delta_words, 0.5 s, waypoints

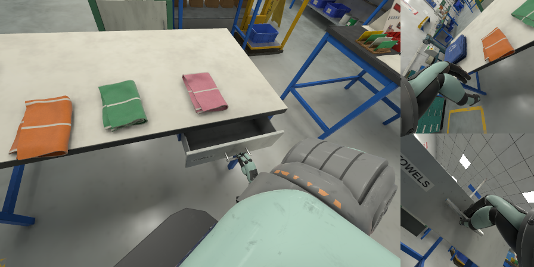R 240 613 303, -27 47 84, -14 -88 45, 0, tips 13 36 104, 18 45 105, 4 44 104. L -412 305 16, 0 100 0, 67 0 -74, 40, tips 13 -13 104, 18 -65 105, 3 -66 105. Base. Head -43 49. Camera 1307, 10 83 55, 99 -12 0

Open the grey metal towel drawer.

R right 28 up 2 near 89 tipaway 0t505526487i498483491m499495498 L near 1 tipaway 0 open 1t500500500i500499501m500500500 E500500
